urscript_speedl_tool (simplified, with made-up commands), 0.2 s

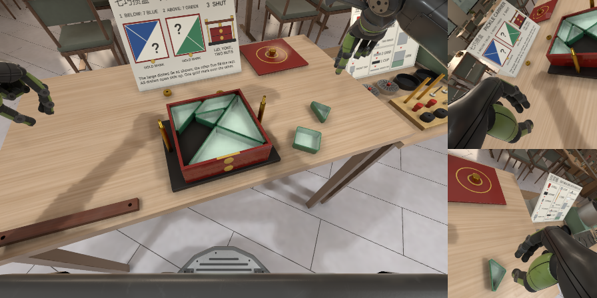R 324 317 502, -2 100 -6, 45 6 89, 18, tips 15 30 124, 24 63 125, 7 63 125, -10 40 66, -21 39 60. L -367 275 277, 0 100 0, -37 0 -93, 19, tips 15 -30 124, 24 -64 125, 7 -64 126, -10 -40 66, -22 -39 60. Base. Head 0 55. Camera 498, 0 82 57, 100 0 0

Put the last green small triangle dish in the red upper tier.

right: speedl(in_tool([-0.059, 0.092, 0.194, -0.08, 0.02, 0.34]), a=5)
right: rq_move(209)
right: set_thumb([0.000, 0.000, 0.000])
right: set_index([0.000, 0.000, 0.000])
right: set_middle([0.000, 0.000, 0.000])
right: set_ring([0.000, 0.000, 0.000])
right: set_little([0.000, 0.000, 0.000])
left: speedl(in_tool([0.000, 0.000, 0.000, 0.00, 0.00, 0.00]), a=5)
left: rq_move(206)
left: set_thumb([0.000, 0.000, 0.000])
left: set_index([0.000, 0.000, 0.000])
left: set_middle([0.000, 0.000, 0.000])
left: set_ring([0.000, 0.000, 0.000])
left: set_little([0.000, 0.000, 0.000])
set_base([0.000, 0.000, 0.00])
set_head([0.00, 0.00])
